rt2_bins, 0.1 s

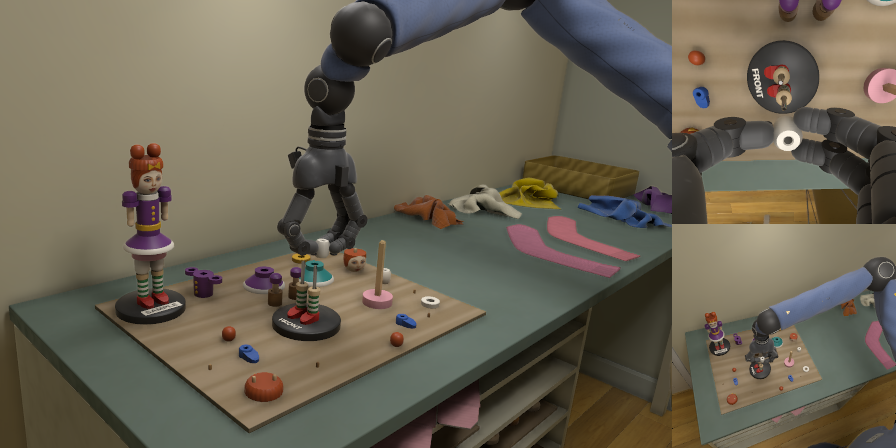R 718 63 151, 0 0 -100, -40 -92 0, 14, tips 0 -19 158, 15 17 160, -15 18 160. Camera 290 885 488, 42 -86 -30, -89 -46 6

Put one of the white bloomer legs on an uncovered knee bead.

0 131 127 125 123 130 128 254 128 128 128 128 128 128 128 128 128
